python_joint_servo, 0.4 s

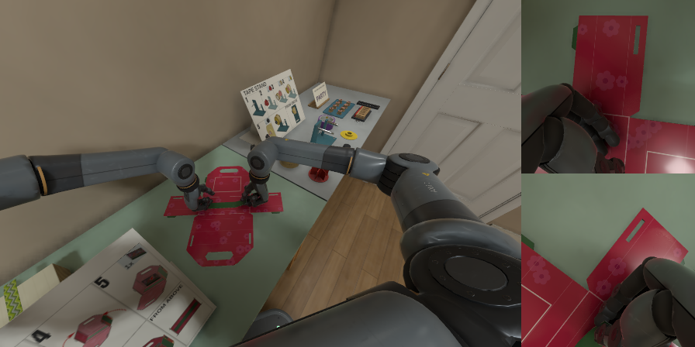R joints 54 55 -62 95 -99 78 -29, 511 -74 25, 12 70 -71, -20 -68 -71, 0, tips 17 39 123, 24 52 124, 6 53 124, -14 43 56. L joints 87 51 -102 88 -79 55 -11, 560 55 28, 35 -61 -71, 35 -62 70, 12, tips 17 -32 123, 25 -61 124, 6 -59 124, -13 -40 67. Torso joints 628. Base. Head -16 46. Camera 127 -22 564, 67 -19 -72, -28 -96 0
right.servo_j([0.942, 0.957, -1.076, 1.653, -1.731, 1.357, -0.512])
right.gripper.move(0.000)
right.move_thumb(0.017, 0.039, 0.123)
right.move_index(0.024, 0.052, 0.124)
right.move_middle(0.006, 0.053, 0.124)
right.move_ring(-0.014, 0.043, 0.056)
left.servo_j([1.521, 0.895, -1.788, 1.536, -1.382, 0.957, -0.189])
left.gripper.move(0.012)
left.move_thumb(0.017, -0.032, 0.123)
left.move_index(0.025, -0.061, 0.124)
left.move_middle(0.006, -0.059, 0.124)
left.move_ring(-0.013, -0.040, 0.067)
torso.move(0.628)
base.move(0.000, 0.000, 0.000)
head.move(-0.282, 0.803)

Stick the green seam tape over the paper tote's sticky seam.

right.servo_j([0.941, 0.955, -1.076, 1.646, -1.728, 1.357, -0.518])
right.move_thumb(0.018, 0.046, 0.121)
right.move_index(0.024, 0.049, 0.123)
right.move_middle(0.006, 0.050, 0.123)
left.servo_j([1.505, 0.880, -1.791, 1.518, -1.386, 0.944, -0.192])
left.gripper.move(0.014)
left.move_index(0.025, -0.062, 0.125)
left.move_middle(0.006, -0.064, 0.126)
